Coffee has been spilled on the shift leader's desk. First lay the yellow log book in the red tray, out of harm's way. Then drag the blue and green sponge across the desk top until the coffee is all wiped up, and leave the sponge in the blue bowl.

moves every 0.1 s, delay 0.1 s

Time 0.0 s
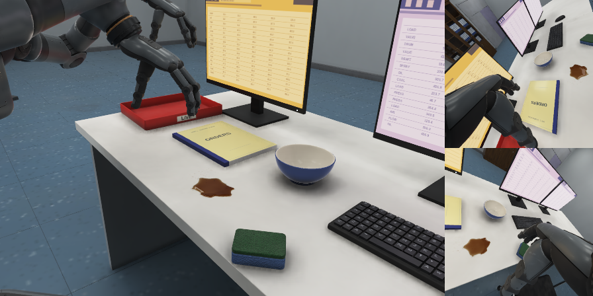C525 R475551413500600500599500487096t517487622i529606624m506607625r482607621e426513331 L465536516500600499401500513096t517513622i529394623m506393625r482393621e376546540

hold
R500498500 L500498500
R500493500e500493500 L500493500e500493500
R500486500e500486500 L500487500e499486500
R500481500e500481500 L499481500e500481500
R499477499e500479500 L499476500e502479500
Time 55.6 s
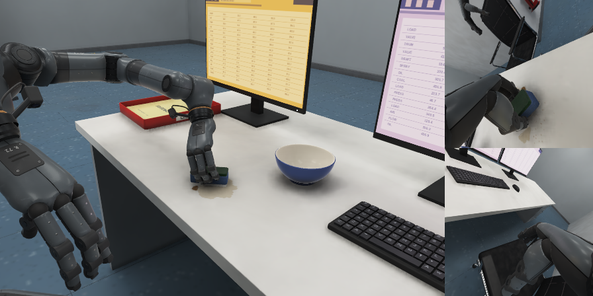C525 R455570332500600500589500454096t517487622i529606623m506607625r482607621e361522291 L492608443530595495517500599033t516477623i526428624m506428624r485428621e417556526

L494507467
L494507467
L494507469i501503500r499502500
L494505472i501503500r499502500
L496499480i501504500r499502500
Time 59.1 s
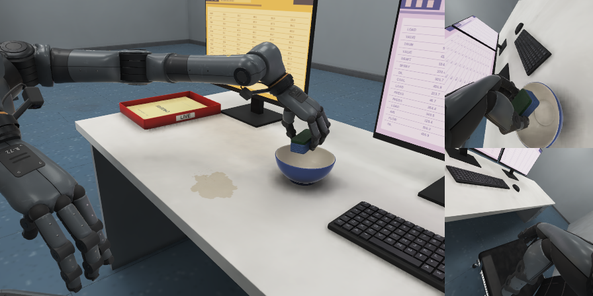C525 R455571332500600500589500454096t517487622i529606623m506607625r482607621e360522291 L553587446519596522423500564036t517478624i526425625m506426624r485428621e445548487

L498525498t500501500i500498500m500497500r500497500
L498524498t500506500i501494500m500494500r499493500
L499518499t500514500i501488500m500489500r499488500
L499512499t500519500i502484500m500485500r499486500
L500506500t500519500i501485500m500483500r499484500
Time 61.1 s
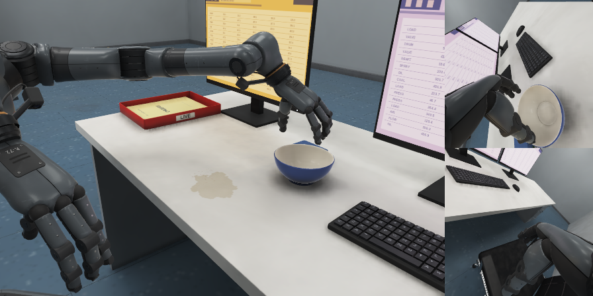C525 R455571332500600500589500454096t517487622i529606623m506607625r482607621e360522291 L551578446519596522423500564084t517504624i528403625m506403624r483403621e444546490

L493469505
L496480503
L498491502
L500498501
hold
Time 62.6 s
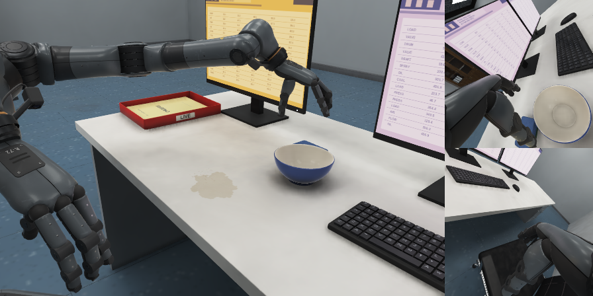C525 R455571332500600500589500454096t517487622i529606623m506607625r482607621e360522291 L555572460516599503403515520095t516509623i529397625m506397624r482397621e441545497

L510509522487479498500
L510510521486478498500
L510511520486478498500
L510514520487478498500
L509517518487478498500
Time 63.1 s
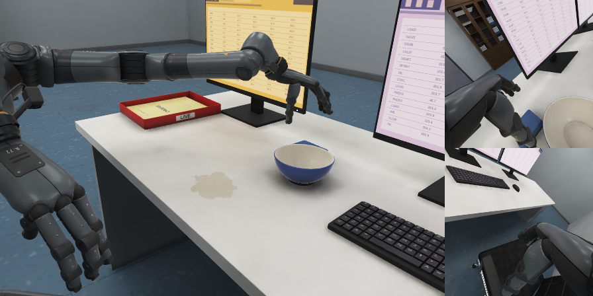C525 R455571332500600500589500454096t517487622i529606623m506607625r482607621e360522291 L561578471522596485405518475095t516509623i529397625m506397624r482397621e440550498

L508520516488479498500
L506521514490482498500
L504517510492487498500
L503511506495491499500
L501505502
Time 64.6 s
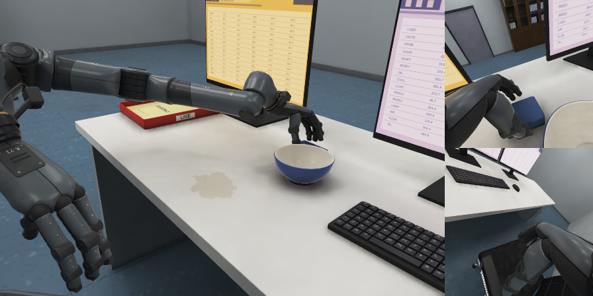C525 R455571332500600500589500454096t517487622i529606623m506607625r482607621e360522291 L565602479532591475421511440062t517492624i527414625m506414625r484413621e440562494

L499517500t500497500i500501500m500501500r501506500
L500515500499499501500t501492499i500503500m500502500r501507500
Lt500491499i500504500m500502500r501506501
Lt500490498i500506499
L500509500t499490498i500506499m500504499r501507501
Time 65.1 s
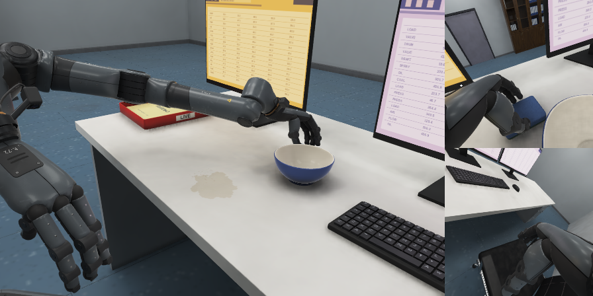C525 R455571332500600500589500454096t517487622i529606623m506607625r482607621e360522291 L565604479533591476422513439043t518482623i526423625m506422625r484420621e440564494

Lt500489498i500504499
Lt500489499i500503500
Lt500489499i500502500m500502500
Lt500492499m500501500
Lt499497499i500498500m500499500
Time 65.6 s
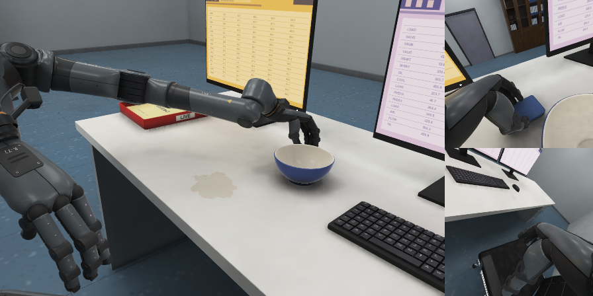C525 R455570332500600500589500454096t517487622i529606623m506607625r482607621e360522291 L564605479533591476422513439034t518478623i526428624m506425624r485421621e440564494

L500506500499500501500t499500500i500496501m500498501r500502499
L500502500t499502500i500495501m500497501
L500496500t500501500i500500501m500500501
L500485500t500501500i500501500r500501500
L499473499t500501500
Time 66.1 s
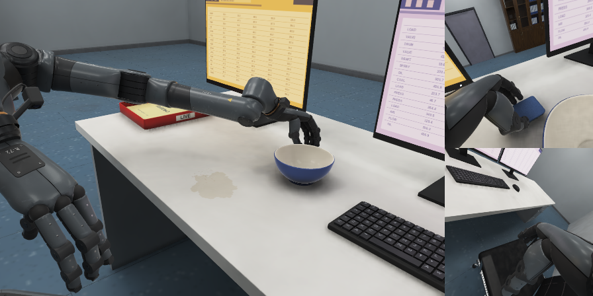C525 R455571332500600500589500454096t517487622i529606623m506607625r482607621e360522291 L565604479532591475421512439037t517478623i526425625m506424624r485422621e440564494

L499466499t500504500i500499499m500499500r500502500
L498464496
L496469489i500499500m500499500
L494473482500500501500e501488502
L491481473502500502500
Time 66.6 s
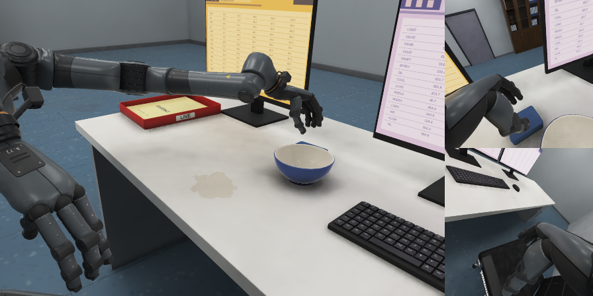C525 R455571332500600500589500454096t517487622i529606623m506607625r482607621e360522291 L563587475532591475421511439041t517482623i526425624m506424624r485424621e440558496

L489488465503500502500
L488496460504500503500
L488500459505500503500
L488500461505501503500
L488500465504501503500e505497486
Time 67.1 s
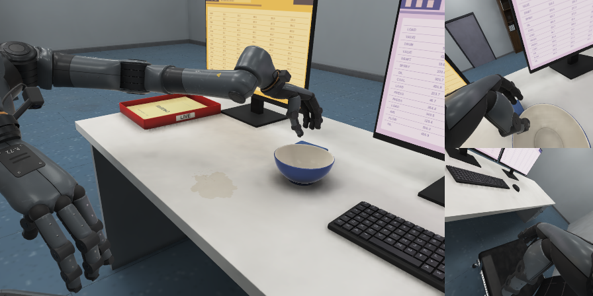C525 R455571332500600500589500454096t517487622i529606623m506607625r482607621e360522291 L557582456528594482421512440041t517482623i526425625m506424624r485424621e442556492

L491501473503500503500e504496487
L495500483
L498501492501500501500
hold
hold
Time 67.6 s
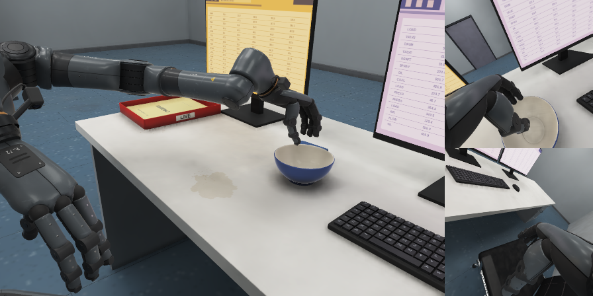C525 R455571332500600500589500454096t517487622i529606623m506607625r482607621e360522291 L553583445525596486420512441041t517482623i526425625m506424624r485424621e444555486

hold
L501499504t500503500i500497500m500497500r500497500
L503500509499500500500t500509500i501491500m500492500r499491500
L505500516499499500500t500514500i501486500m500486500r499486500
L507500521t500517500i502483500m500483500r499484500
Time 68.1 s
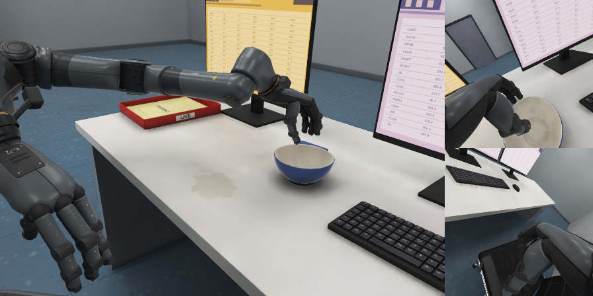C525 R455571332500600500589500454096t517487622i529606623m506607625r482607621e360522291 L554583448525596485420511441051t517487623i527419625m506419624r484419621e444555486

L508500524499499500500t500515501i501484500m500482500r499484500
L508500527499498500500t500511501i501488500m500487500
L508499527t500508500i501493500r499492500
L509500526499499500500
L509501525499498500500i500499500
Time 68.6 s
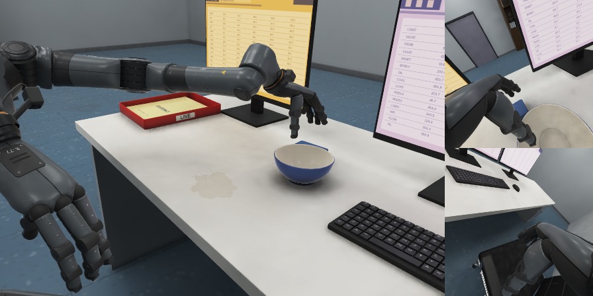C525 R455571332500600500589500454096t517487622i529606623m506607625r482607621e360522291 L559582462525596484422511439092t517507624i529399625m506398625r483399621e443554489

L508503524
L507506521
L506509519
L505510516
L505510514
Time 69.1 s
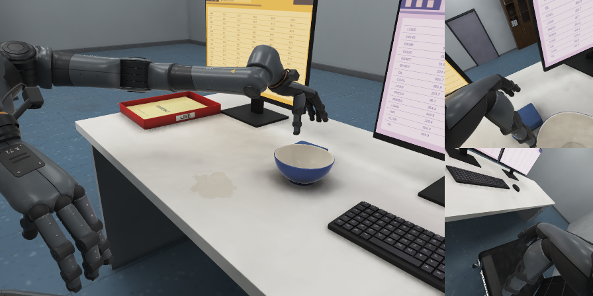C525 R455571332500600500589500454096t517487622i529606623m506607625r482607621e360522291 L563586474525596484423510437093t517508623i529398625m506398625r482398621e443554489

L504508510
L502505506
L501502503
L500501501
hold
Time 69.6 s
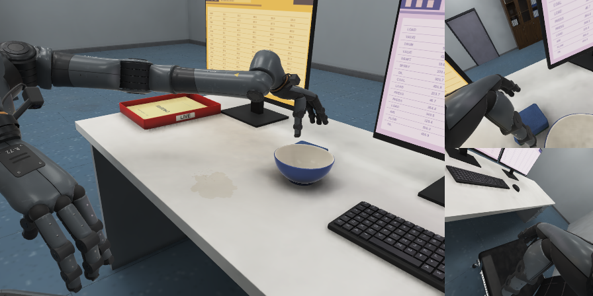C525 R455571332500600500589500454096t517487622i529606623m506607625r482607621e360522291 L565589478525595484423510437093t517508623i529398625m506398625r482398621e444555488

hold
L500506501t500497500i500503500m500503500r500503500
L500513501t500491500i499508500m500508500r501509500e499502502
L500522500t500488500i499511500m500512500r501512500
L501528501t500489500i499510500m500512500r501512500
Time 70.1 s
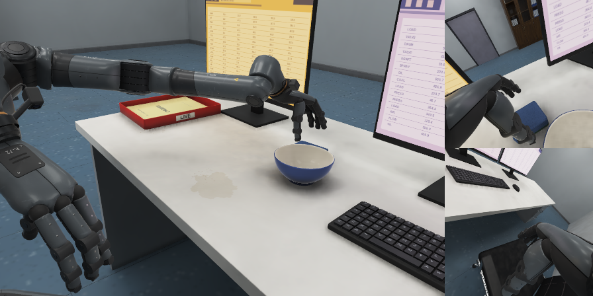C525 R455571332500600500589500454096t517487622i529606623m506607625r482607621e360522291 L565593478525595485423510437082t517502624i528404625m506403625r483404621e443555488

L500530500t500489500i499510500m500512500r501512500
L500527500t500487500i499510500m500512500r501512500
L500520500t500488500i499510500m500512500r501512500
L499517500t500490500i499511500m500499500r501512500
L500517500t500502500i499507500m500501500r501507500
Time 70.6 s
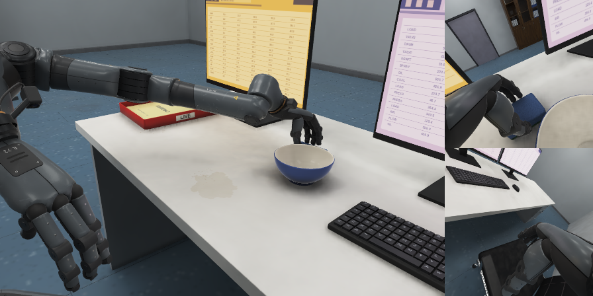C525 R454570332500600500589500454096t517487622i529606623m506607625r482607621e360522291 L565604478527595485423512438053t517489624i527420625m506418625r484419621e443560486

Lt500494499i500500499m500501499r500503500
L500514501r500503501
Lt500490499i500500499m500504499r500504501
Lt499492499i500501500m500504500r500500501
Li500502500r500501501
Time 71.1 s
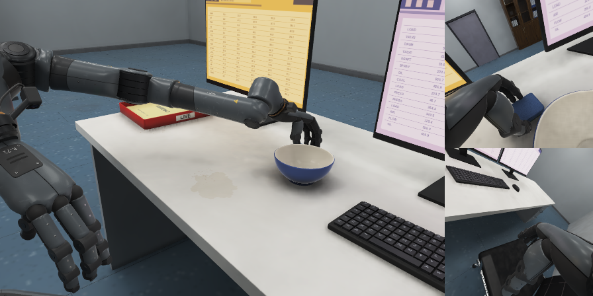C525 R454570332500600500589500454096t517487622i529606623m506607625r482607621e360522291 L565606478526595486423512438049t518486623i526423624m506419624r485421620e443561485

Lt500494500i500502501m500504501
L500509500498500502500t500493500i500503500m500504500r500503500
Lt500492500i500504500m500505500
L499507500t500492499i500505499r500503500
Lt501492499i500506499m500506500r500503500
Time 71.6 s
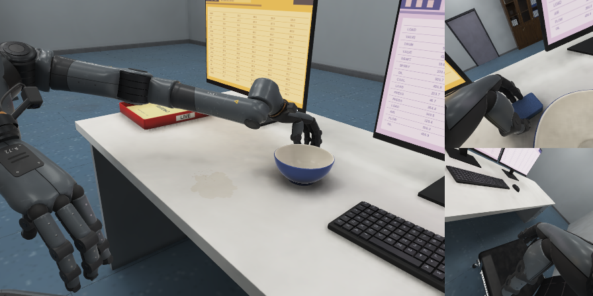C525 R455570332500600500589500454096t517487622i529606623m506607625r482607621e360522291 L565606478527595485423512438044t517483624i526424625m506420624r485421621e443561485

Lt501492499i499507499r500504499
L499506499
L498504499t501493499i499508499m500507499
L498497499t501492499m500507499r500504500
L499489499t501491499i499508499m500507499r500504500
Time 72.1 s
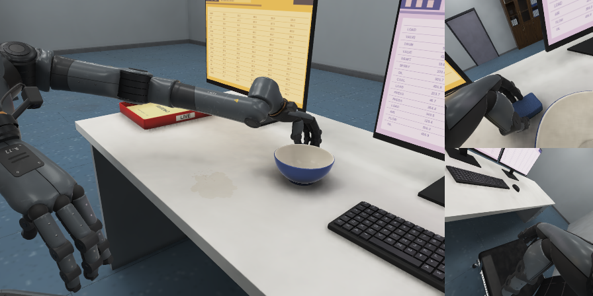C525 R455570332500600500589500454096t517487622i529606623m506607625r482607621e360522291 L565606478526595485423511438039t518480623i526425624m506422624r485424620e443561485

L498482498t500485497i499509499m500508499r500501500
L500469500t500483497i499508499m500507499r500502500
L499463500t500482496i500507499m500509498
L499465499i500503500m500512498r500503500
L500474500t499488497i500501500
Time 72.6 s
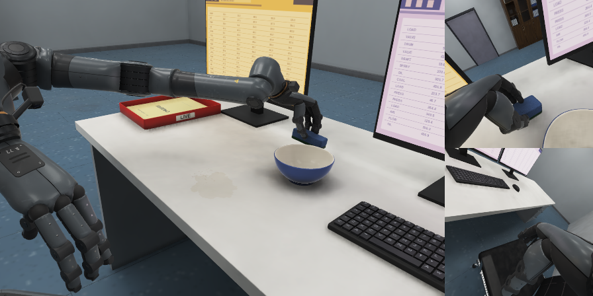C525 R455570332500600500589500454096t517487622i529606623m506607625r482607621e360522291 L565591478525595484423510438030t519475623i525434623m506422625r485425621e443556488

L500484501t499492498i500498501m500511498
L500492501t498495499i500499500m500509498
Lt498497499i500498500m500508498
Lt498498500m500507498
Lt499498500i500498501r500501500
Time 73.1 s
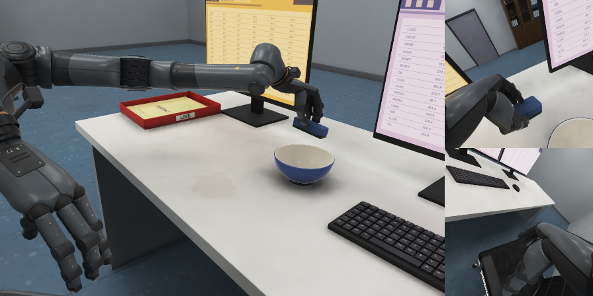C525 R455570332500600500589500454096t517487622i529606623m506607625r482607621e360522291 L565585478525596484423510438031t518477623i525434624m506424625r485426621e444553488

L499500499m500505499
L499497498t500495499e500497502
L499492497e500494502
L497488491t500496499i500499500m500504499
L494488485
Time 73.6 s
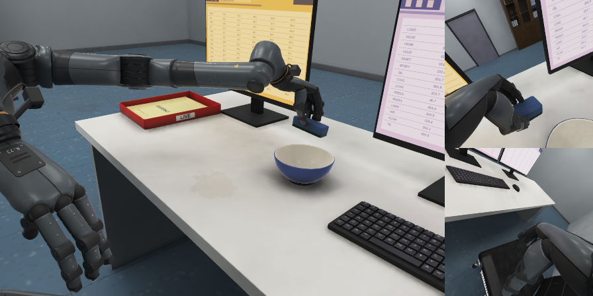C525 R455571332500600500589500454096t517487622i529606623m506607625r482607621e360522291 L564583477525596484423510438034t517479623i525432625m506424625r485426621e444551488

L492490478499500500500
L490494473499499499500t500495500
L489498468t500493499i500501499
L489500466499499500500m500505499
L489500465499499500500i500501500
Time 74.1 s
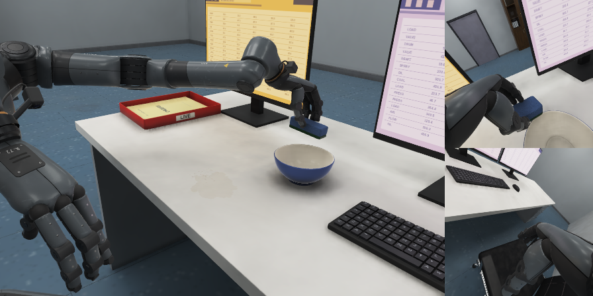C525 R455571332500600500589500454096t517487622i529606623m506607625r482607621e360522291 L559579462526595484423510437035t517479624i525432624m506424625r485426621e444552489

L488501467t500492499i500501500m500506499e501502495
L489504470499500499500e502502496
L492507476
L495515485t500493499m500507498
L497521492
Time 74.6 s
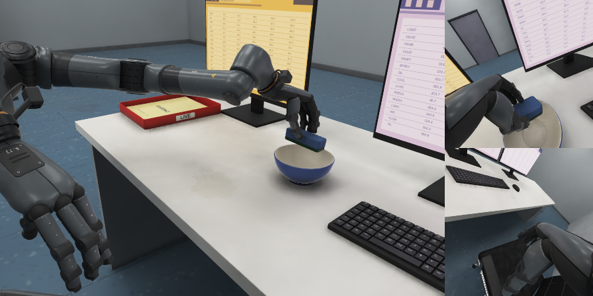C525 R455570332500600500589500454096t517487622i529606623m506607625r482607621e360522291 L554581446528594482424510436034t518478624i525433624m506424626r485426621e444554487

L499523497t500495499
L500522499i500499500m500506498
L500519500
L500515501500499500500t500494499
L500510500t500492499i500501500
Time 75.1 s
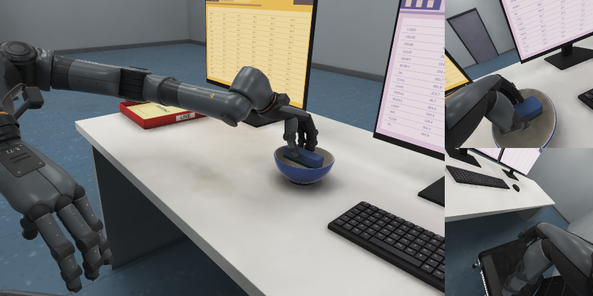C525 R455571332500600500589500454096t517487622i529606623m506607625r482607621e360522291 L553593445527595482424510435034t518479624i525432624m506424625r485426621e443560486

L500506500m500506499
L500503500t500491499
hold
Lt500493499
Lt500494499
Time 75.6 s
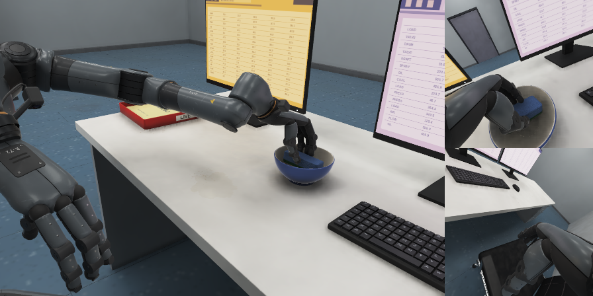C525 R455571332500600500589500454096t517487622i529606623m506607625r482607621e360522291 L553595445527595483425510435033t518478624i525433624m506424625r485426621e443561485

Lt500496499m500505499
Lt500499500m500502500r500501500
Lt499500500i500499500m500499500r500499500
Lt500501500i500498500m500498500r500498500
Lt500501500i500497500m500498500r500497500
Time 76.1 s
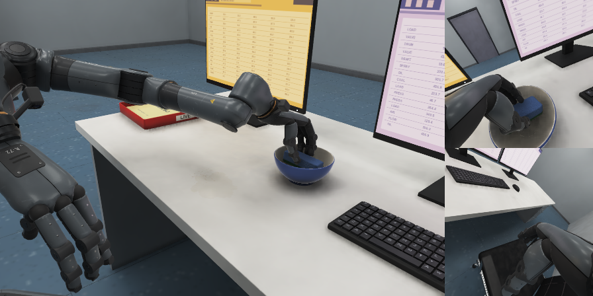C525 R455571332500600500589500454096t517487622i529606623m506607625r482607621e360522291 L553595445527595483425510435035t518480624i525433624m506423626r485425621e443561485

Lt500502500i500497500m500498500r500497500
Lt500506500i501492501m500495500r500495500
Lt499511500i501486501m500491499r499490500
Lt499516500i502482501m500487499r499486500
Lt499518499i502481500m500484499r499484500
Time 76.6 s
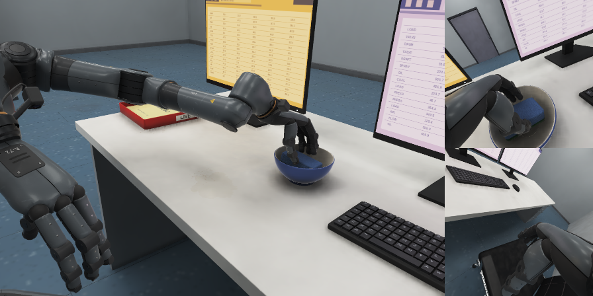C525 R455571332500600500589500454096t517487622i529606623m506607625r482607621e360522291 L553595445527595483425510435053t518488624i526421625m506415625r484416621e443561485

Lt500512500m500490500
Lm500496500r500495500
Lt500502500
Li500499500
hold
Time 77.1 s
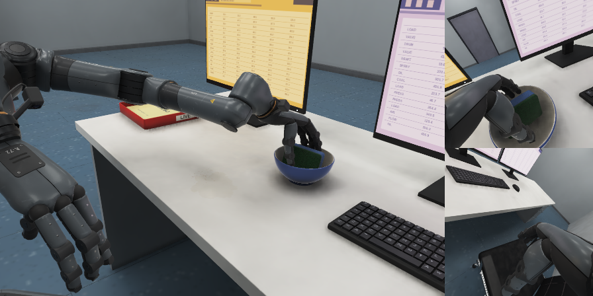C525 R455571332500600500589500454096t517487622i529606623m506607625r482607621e360522291 L553595445527595483425510435082t517503624i528405625m506403625r483404621e443561485

hold
hold
hold
hold
hold
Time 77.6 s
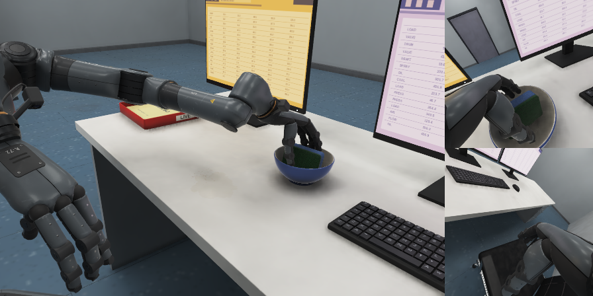C525 R455571332500600500589500454096t517487622i529606623m506607625r482607621e360522291 L553595445527595483425510435082t517503624i528404625m506403625r483404621e443561485

hold
hold
hold
hold
hold
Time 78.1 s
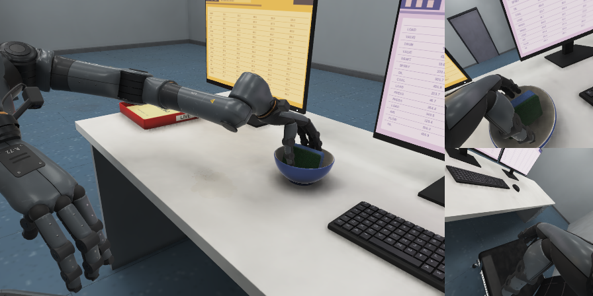C525 R455571332500600500589500454096t517487622i529606623m506607625r482607621e360522291 L553595445527595483425510435082t517503624i528404625m506403625r483404621e443561485

hold
hold
hold
L500499500
L500497500
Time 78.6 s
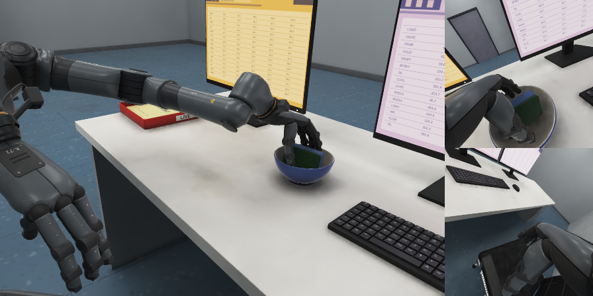C525 R455571332500600500589500454096t517487622i529606623m506607625r482607621e360522291 L553595445527595483425510435082t517503624i528404625m506403625r483404621e443561485

L500493500
L500487500
L499481500
L497475500e501487505
L494470501
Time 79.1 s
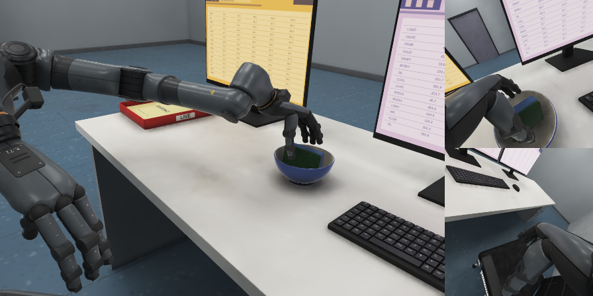C525 R455571332500600500589500454096t517487622i529606623m506607625r482607621e360522291 L553589445527595482425510435082t517503624i528404625m506403625r483404621e443559485

L488465504
L484461504
L482460504
L482463504
L486472503
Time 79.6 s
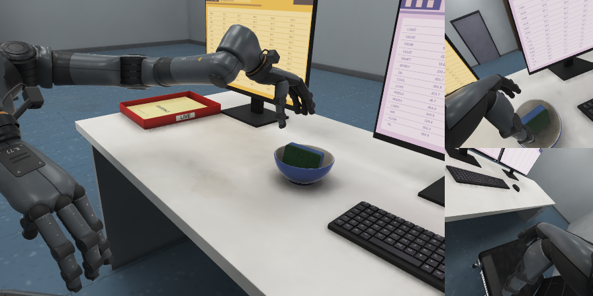C525 R455571332500600500589500454096t517487622i529606623m506607625r482607621e360522291 L546568447528594482425510435082t517503624i528404625m506403625r483404621e443552492

L491482502
L496492501
L499498500
hold
hold
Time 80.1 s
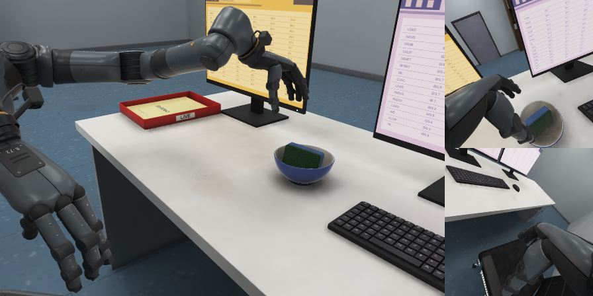C525 R455571332500600500589500454096t517487622i529606623m506607625r482607621e360522291 L542562448528595483425510435082t517503624i528404625m506403625r483404621e442550494

hold
hold
hold
hold
hold
